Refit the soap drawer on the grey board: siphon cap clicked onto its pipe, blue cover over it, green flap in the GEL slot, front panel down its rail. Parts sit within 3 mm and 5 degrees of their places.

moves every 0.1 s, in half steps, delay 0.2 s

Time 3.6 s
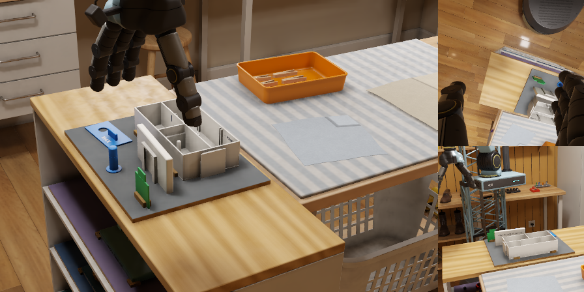C528 R481610491501600500430501571152t500408676i530590678m500590678r470590678e382482476

hold
Ri500503499r500503499
Ri500513494r500513494
Ri500520490r500520490
Ri500527483r500527483
Ri500521485r500521485
Ri500514489r500514489
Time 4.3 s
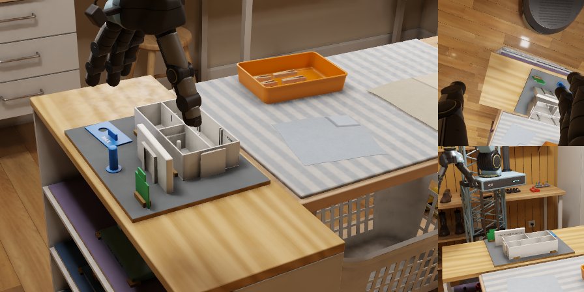C528 R481610491501600500430501571152t500407676i530610668m500590678r470610668e382482476

Ri500507494r500507494
hold
hold
R497506509t500504500m500497500
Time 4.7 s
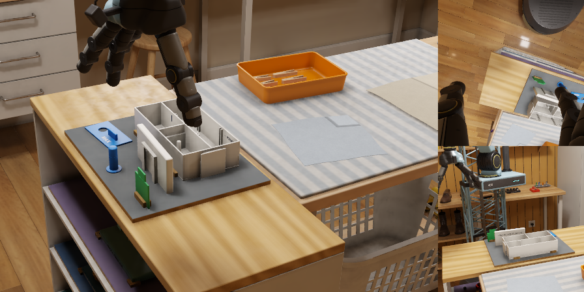C528 R481610491501600500430501571152t500407676i530624657m500590678r470624657e382482476

R489518526t500507500m500493500
R483530543t500510500m500490500
R478540556502500501500t500510499m500490499
R476544563t500509499m500490499
R475546565501500503500t500508500m500490500
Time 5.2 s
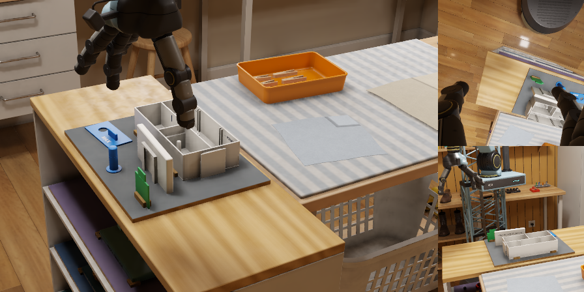C528 R479615498501600500430501571141t500416676i530625657m500581679r470625657e383483478

R472546567t500507500m500490500
R473548565502500501500t500506500m500489500
R473548565504500501500t500507500m500489500
R472546567t500507500m500489500
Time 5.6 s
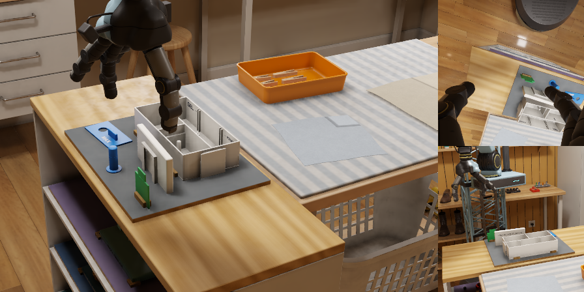C528 R473625512499600500430499571119t500426676i530625657m500568678r470625657e388485482

R474546567503498503500t500508500m500489500
R472546567t500509500m500489500
R475546565t500509499m500489500
R475548565504500501500t500509499m500489500
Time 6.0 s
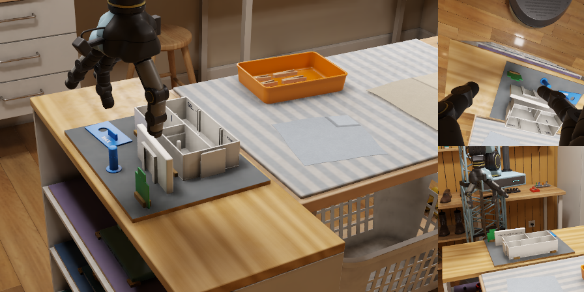C528 R467636526497600502430497571098t500434676i530625657m500554678r470625657e393488487

R473546565t500509500m500488500
R473546565t500509500m500488500
R472546567501500503500t500509500m500488500
R474548567t500510500m500488500
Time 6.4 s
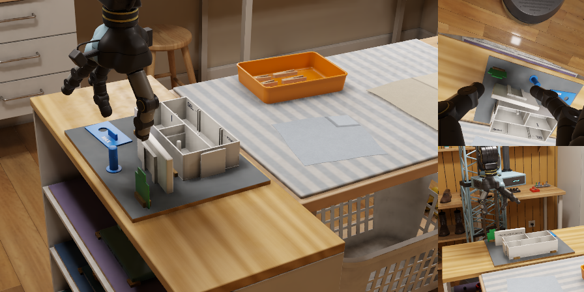C528 R462646540496600503430495571074t500444676i530625657m500541678r470625657e400492494

R477546564504500501500t500511500m500495500
R474544563t500512500m500495500
R476540555t500512500
R483532543500500500500t500512500
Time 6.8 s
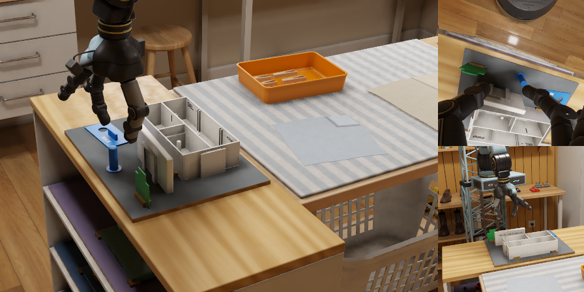C528 R456656555495600505430493571051t500455676i530625657m500529678r470625657e406498503

R489520526t500512500
R496506511t500506499i500498502m500488497r500498502
Rt500501500i500501500m500499500r500501500
Rt500502500
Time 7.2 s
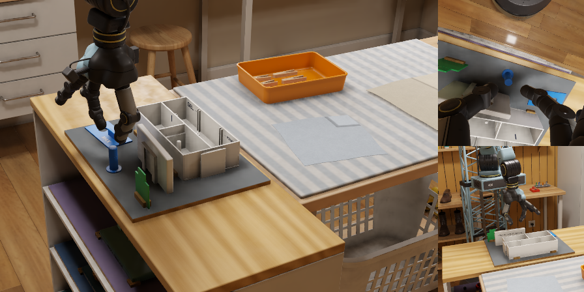C528 R453662563495600504430493571035t500468676i530625657m500526678r470625657e408500508

hold
hold
R501512496
R504524495t500501500m500501500
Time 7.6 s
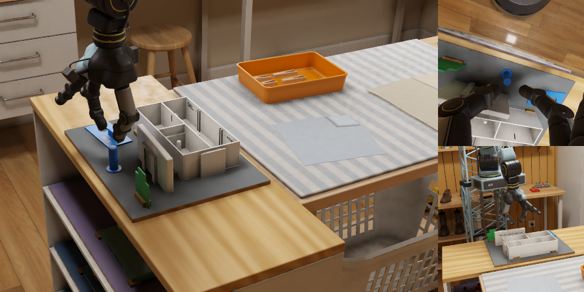C528 R453662563495600505430493571031t500470676i530624657m500525678r470624657e408500508

R505530498
R505526498
R501524498i500501499r500501499
R501522498
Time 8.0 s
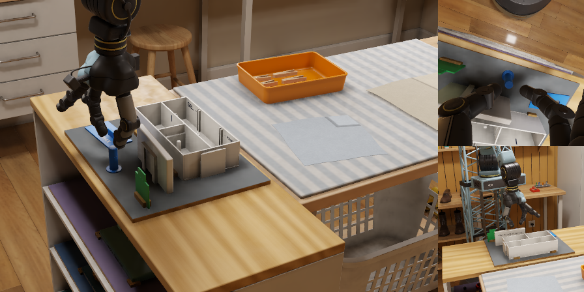C528 R454667563495600505430493571031t500471676i530624658m500526678r470624658e412504509

R500518500
R500512500
R500506500
hold
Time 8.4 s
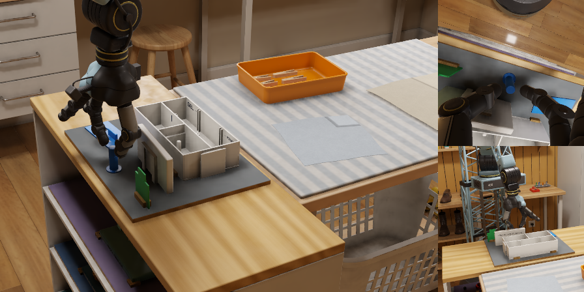C528 R454671562495600505430493571031t500472676i530623658m500526678r470623658e414506511

R500500500
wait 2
R500502500t500503500m500497500
R500504500t500504500m500495500
Rt500504500
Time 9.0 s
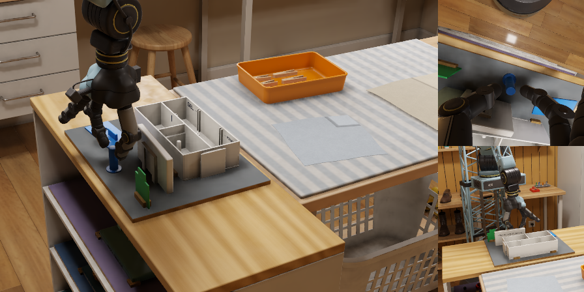C528 R454672562495600505430493571031t500472676i530623658m500526678r470623658e414506511

Rt500504500m500495500
Rt500504500m500495500
Rt500504500m500495500
Rt500504500m500495500
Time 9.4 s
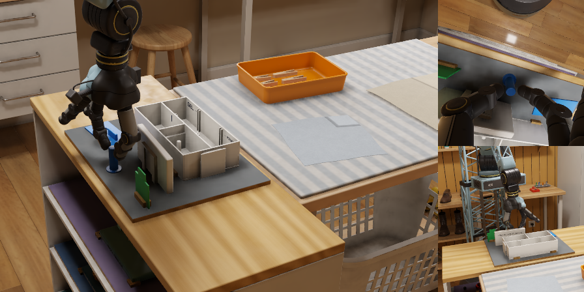C528 R454672562495600505430493571021t500476676i530623658m500520678r470623658e414506511

Rt500504500m500495500
R500494500t500504499i500501499m500493498r500501499
R500486500t500514494i500498502m500478489r500498502
R500472500t500523489i500494505m500464480r500494505
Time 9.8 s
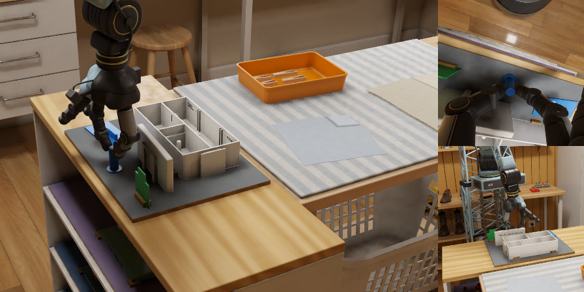C528 R454672562495600505430493571014t500479676i530623658m500517679r470623658e414506511

R500456500500498500500t500526487i500491507m500461477r500491507
R502436501500496500500t500526487i500491507m500461477r500491507
R508424503500494500500i500494504r500494504
R537428515500492500500i500498502r500498502
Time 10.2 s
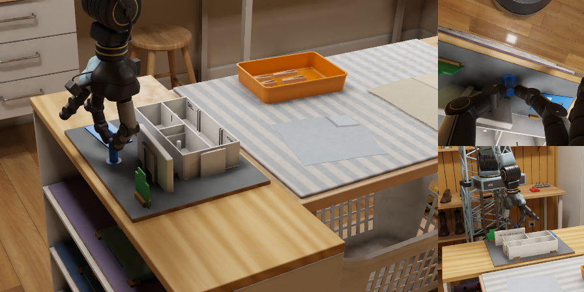C528 R454665562495600505429493570010t500481675i530613666m500514677r470613666e409501508

R569444526500490500500
R593466537499490502500
R602482540499490502500i500499501r500499501
R601494540500490500500i500497502r500497502
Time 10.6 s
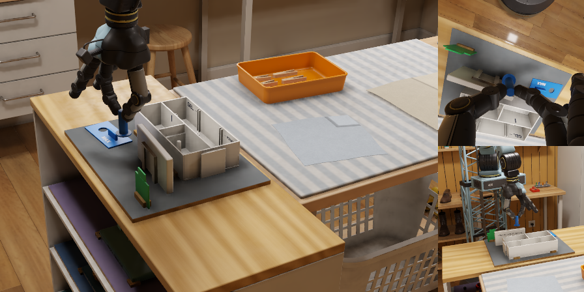C528 R464651566495600505425493565010t500481675i530608670m500515677r470608670e410501505

R591506536503492499500
R561530526501494498500i500499500r500499500
R531550513501496498500
R511550506i500498501r500498501
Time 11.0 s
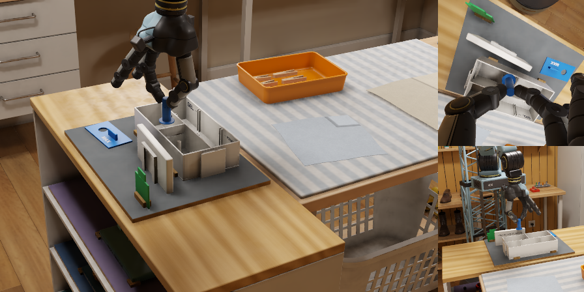C528 R484651574494600504421492561010t500481675i530606671m500515677r470606671e421512509

R502536501i500495503r500495503
R498520499
hold
hold
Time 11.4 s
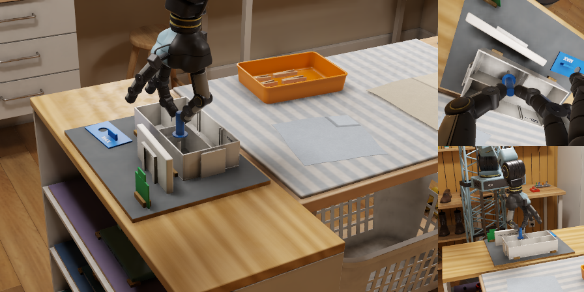C528 R487660575494600504420493559010t500481675i530603673m500515677r470603673e425517510

hold
hold
R500502500
R498504499499500502500
R498508499
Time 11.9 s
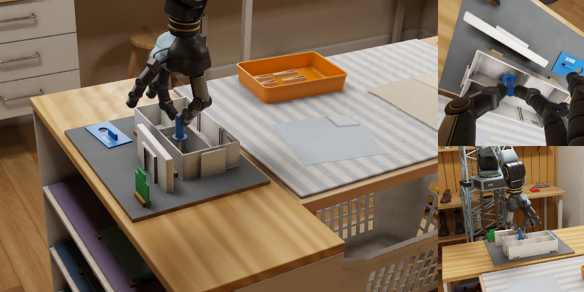C528 R486660575495600504420493559010t500481675i530601674m500515677r470601674e425517510

R500510500
R500510500
R500510500
R500512500
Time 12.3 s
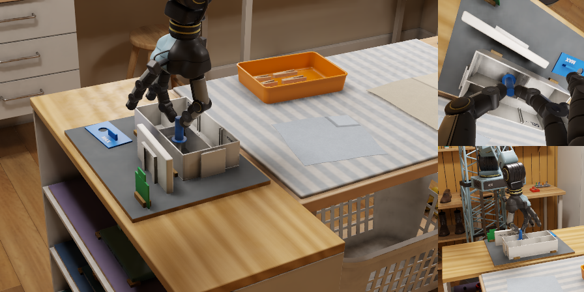C528 R486662575494600504420492559010t500481675i530601674m500515677r470601674e426518511

R500512500
R500510500
R500510500
R500510500
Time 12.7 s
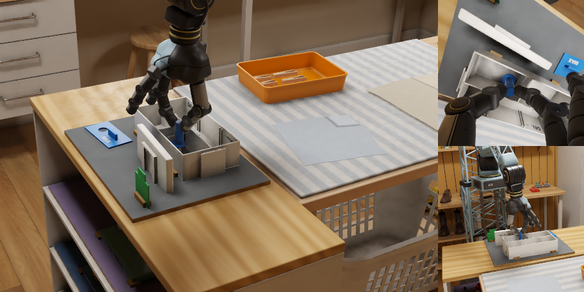C528 R486664575494600504420492559010t500481675i530601674m500515677r470601674e427519511

R500512500
R500512500
R500512500
R500510500
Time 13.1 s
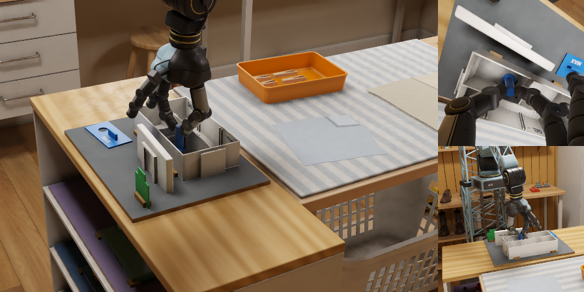C528 R486667575494600504420492559010t500481675i530601674m500515677r470601674e428521512

R500510500
R500512500
R500512500
R500510500
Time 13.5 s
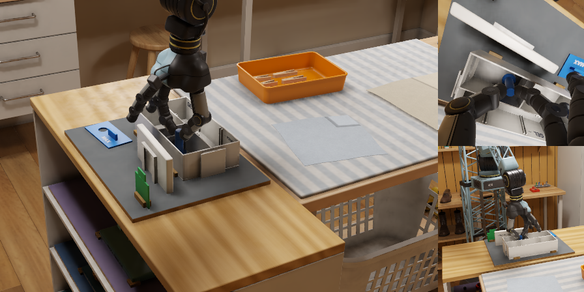C528 R486670575494600504420492559010t500481675i530601674m500515677r470601674e429522512

R500510500
R500512500
hold
hold
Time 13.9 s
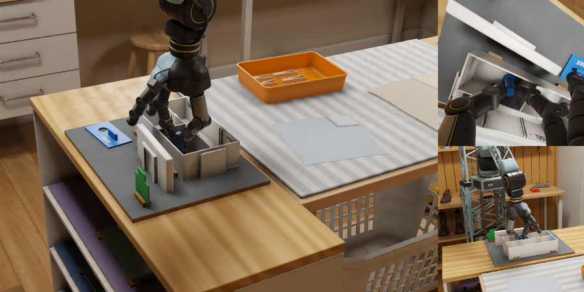C528 R486671575494600504420493559010t500482674i530601674m500515677r470601674e429523513

R500504500t500513495m500479491
R500500500t500499500m500499500
Rm500500501
R500500500m500500499
R500490500t500500499m500500499
R500478500t500499500m500500499
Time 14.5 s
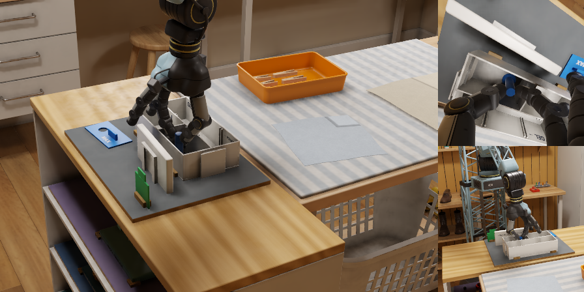C528 R486671575494600504420492559014t500480675i530601674m500517678r470601674e429523512

R500470500t500495500i500502499m500504500r500502499
R497468501500498500500t500490501i500512492m500510500r500512492
R483464507500486500500t500487501i500517488m500513500r500517488
R466462511500470500500t500486501i500517488m500513501r500517488
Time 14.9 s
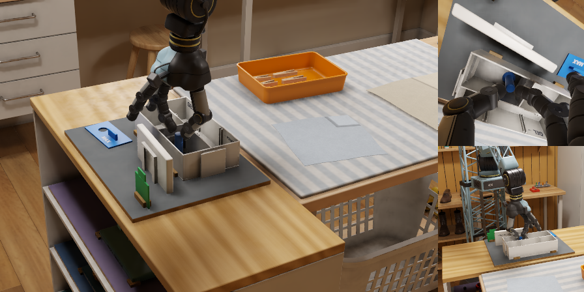C528 R486667575494600504420493559016t500478675i530601674m500518677r470601674e428521512

R444470521502454501500t500486501i500512491m500512501r500512491
R429488528501442503500t500487500i500507494m500512500r500507494
R426502529499436502500t500487500i500503497m500512500r500503497
R429506528499434502500t500487500i500503497m500512500r500503497
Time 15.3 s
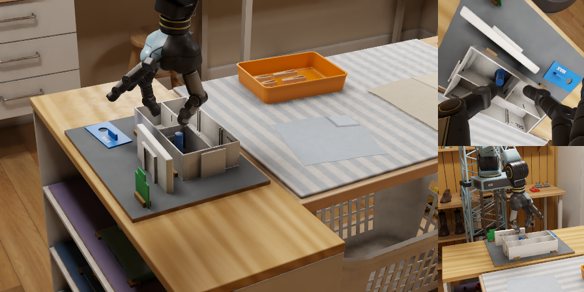C528 R477660578493600503407492536050t500462676i530622660m500535678r470622660e423515510

R431508527499434502500t500491500i500505496m500509500r500505496
R432510525499434502500t500496500
R427514527501436503500i500503497r500503497
R426518529501438503500
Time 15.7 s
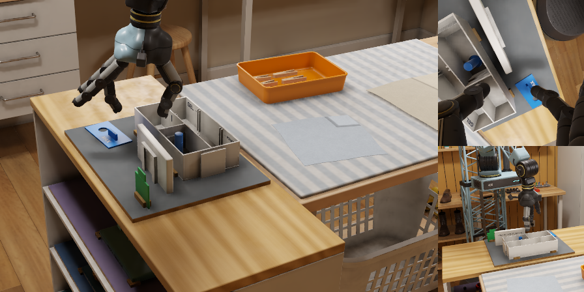C528 R464661584492600499401492494074t500450676i530622660m500547678r470622660e423514511

R429524526500446500500
R437532522500458500500
R456536516499476502500
R478534509
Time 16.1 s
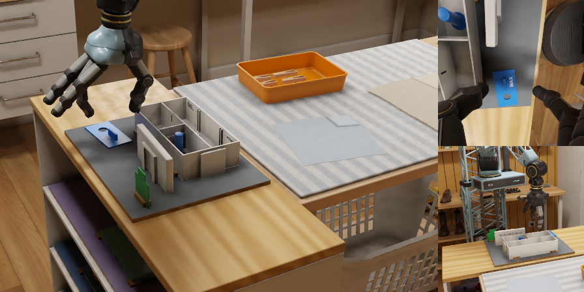C528 R449665589492600495414491451077t500449676i530625657m500549678r470625657e422515514

R494522504
hold
hold
hold
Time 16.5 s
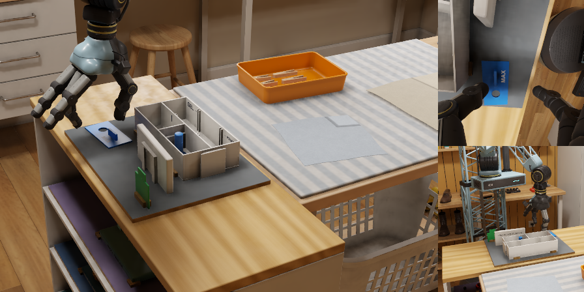C528 R442671592492599494419490442077t500449676i530625657m500549678r470625657e424519519

hold
R500510500
R500520500
R500524500
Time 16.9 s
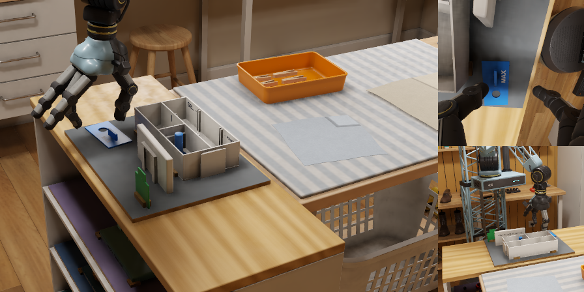C528 R442671592492600494419490442077t500449676i530625657m500549678r470625657e424519519

R500520500501498498500
R501518498
R500516500
R500514500
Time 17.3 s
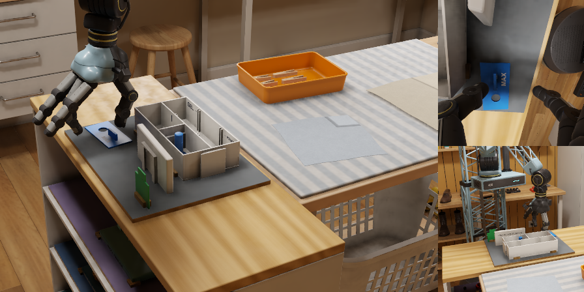C528 R442676592493600494420491441077t500449676i530625657m500549678r470625657e426522520

R500510500
R500506500
hold
hold
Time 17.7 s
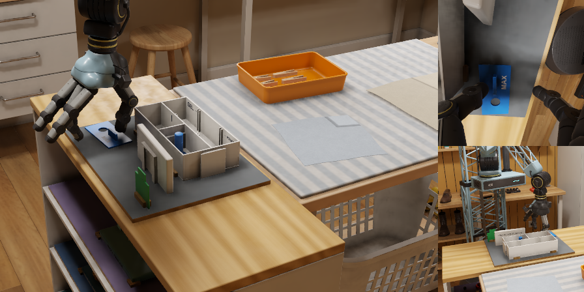C528 R442679592493600494420491441077t500449676i530625657m500549678r470625657e426523521

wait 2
R498500499t500504500m500496500
Rt500505500m500495500
Rt500505500m500495500
Rt500505500m500495500
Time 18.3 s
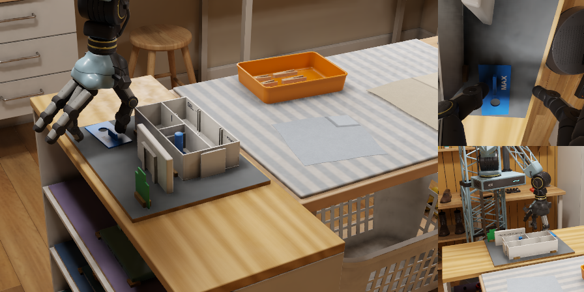C528 R442679592493600494420491441072t500451676i530625657m500546678r470625657e426523521

Rt500505500m500495500
Rt500505500m500495500
R500502500t500505500m500495500
Rt500505500m500495500
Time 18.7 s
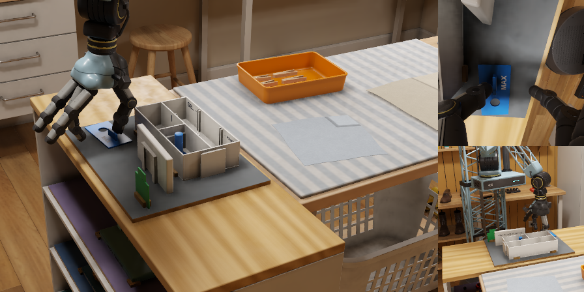C528 R442679592493600494420491441063t500456676i530625657m500541678r470625657e426523521

Rt500505500m500495500
Rt500505500m500495500
Rt500505500m500495500
Rt500505500m500495500
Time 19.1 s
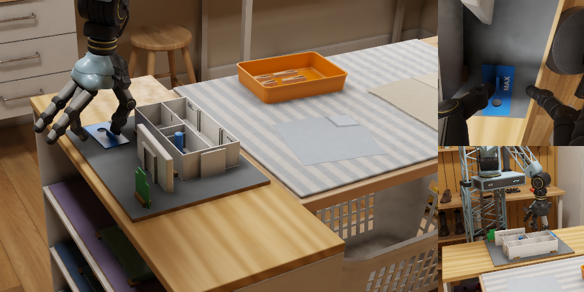C528 R442679592493600494420491441050t500462676i530625657m500535678r470625657e426523522

Rt500505500m500495500
Rt500505500m500495500
R500502500t500505500m500495500
Rt500505500m500495500
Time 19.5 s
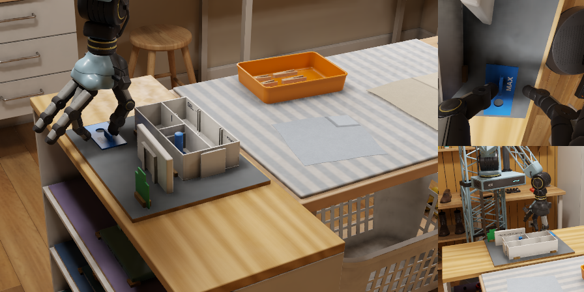C528 R442679592493600494420491441039t500467676i530625657m500529678r470625657e426523522

Rt500505500m500495500
Rt500505500m500495500
Rt500505500m500495500
Rt500505500m500495500
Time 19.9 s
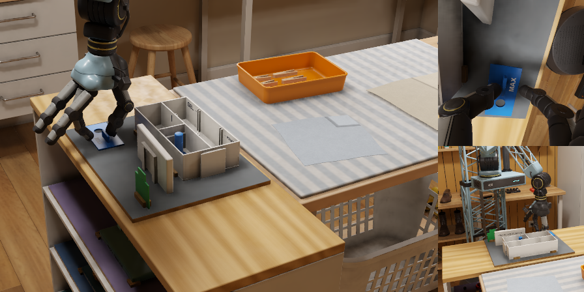C528 R442680592493600494420491441027t500473676i530625657m500523678r470625657e426523522

Rt500505500m500495500
Rt500505500m500495500
R498502499t500505500m500495500
Rt500505500m500495500
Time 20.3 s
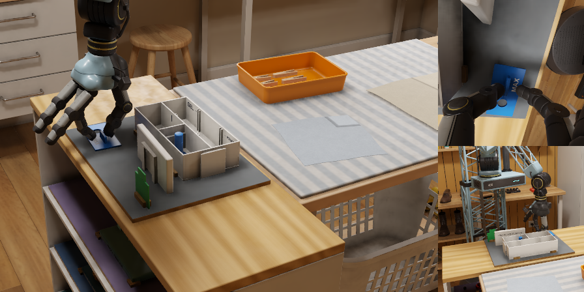C528 R442680592493600494420491441016t500478676i530625657m500517678r470625657e426523522

Rt500505500m500495500
Rt500505500m500495500
Rt500505500m500494500
Rt500501499m500498499
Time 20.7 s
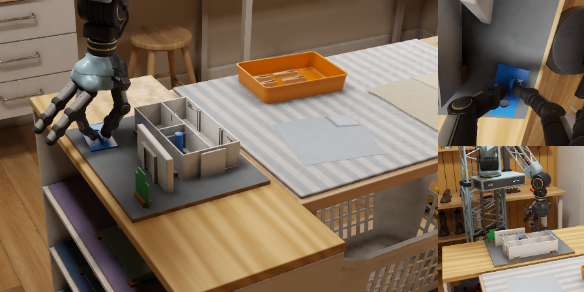C528 R442680592493600494420491441005t500483676i530625657m500512678r470625657e426523522

Rt500510495i500497503m500484492r500497503
Rt500520490i500493506m500469482r500493506
Rt500527486i500493506m500461475r500493506
Ri500492506r500492506
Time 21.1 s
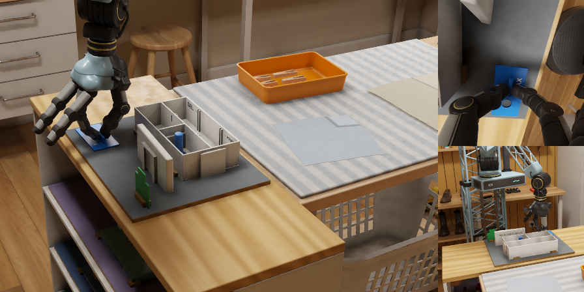C528 R442680592493600494420491441001t500485675i530624658m500509678r470624658e426523522

R500494500i500492506r500492506
R500486500i500492506r500492506
R500470500499502502500i500492505r500492505
R500454500i500492505r500492505
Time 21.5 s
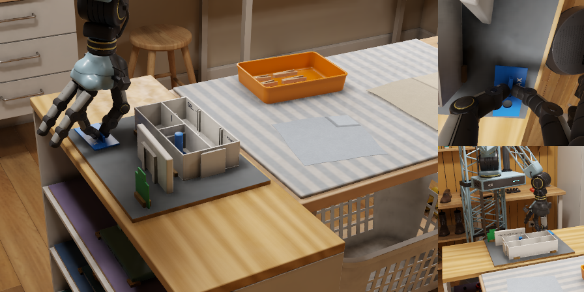C528 R442679592493600494420491441000t500487675i530612667m500509677r470612667e426523521

R504432499501502503500i500492505r500492505
R511416493501504503500i500492505r500492505
R534414482499506504500
R557422471499506504500
